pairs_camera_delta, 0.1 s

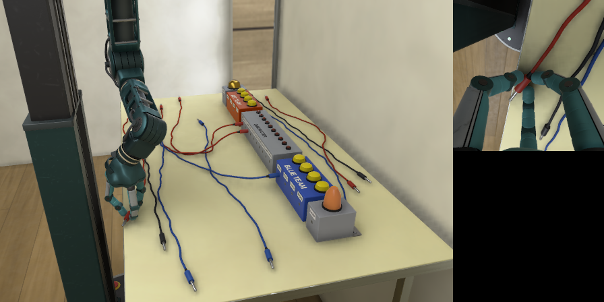R -250 156 1076, 1 89 45, 100 1 -4, 16, tips 0 -17 153, 12 7 153, -15 9 153. Base. Camera 1417, -1 -89 -45

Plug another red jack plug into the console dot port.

position x=+0 y=+0 z=+0 grip=-9 thumb thumb_x=+0 thumb_y=+8 thumb_z=-3 index index_x=-7 index_y=-4 index_z=-5 middle middle_x=+9 middle_y=-5 middle_z=-5 | base forward=+0 left=+0 turn_left=+0.0
